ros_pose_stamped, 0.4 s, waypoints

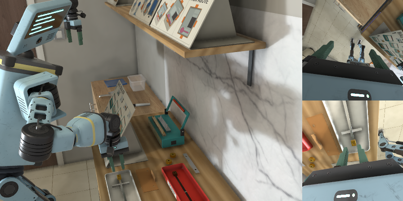R 200 -492 65, 8 -4 -100, -89 45 -8, 28. L 451 192 455, 0 0 -100, 0 -100 0, 110. Base. Camera -401 -1426 799, 60 70 -38, 74 -67 -5
right_pose: {position: {x: 0.2003, y: -0.4920, z: 0.0655}, orientation: {x: -0.524, y: 0.851, z: -0.036, w: 0.022}}
right_gripper: {position: 0.0285}
left_pose: {position: {x: 0.4508, y: 0.1925, z: 0.4553}, orientation: {x: 1.000, y: 0.000, z: 0.000, w: 0.000}}
left_gripper: {position: 0.1100}
base: {forward: 0.0000, left: 0.0000, turn_left: 0.000}

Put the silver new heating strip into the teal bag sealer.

right_pose: {position: {x: 0.1987, y: -0.4912, z: 0.0334}, orientation: {x: -0.521, y: 0.853, z: -0.036, w: 0.022}}
left_pose: {position: {x: 0.4509, y: 0.1924, z: 0.4554}, orientation: {x: 1.000, y: 0.000, z: 0.000, w: 0.000}}
base: {forward: -0.0001, left: 0.0000, turn_left: 0.000}
